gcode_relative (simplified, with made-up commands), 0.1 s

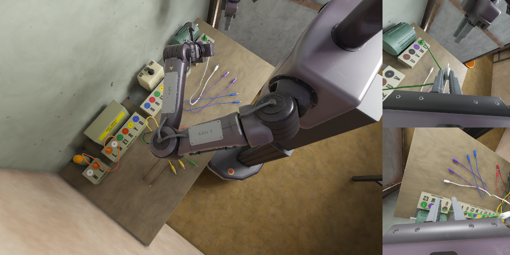R 427 -206 1090, -14 21 -97, -43 87 25, 24. L 413 -36 1121, -5 -75 -66, -81 -36 46, 12. Base. Camera 172 487 1939, 11 -23 -97, -80 -59 5

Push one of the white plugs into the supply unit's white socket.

T2 G91 G1 X1.2 Y-0.6 Z-0.8 A0.0 B0.0 C0.0 S0.3
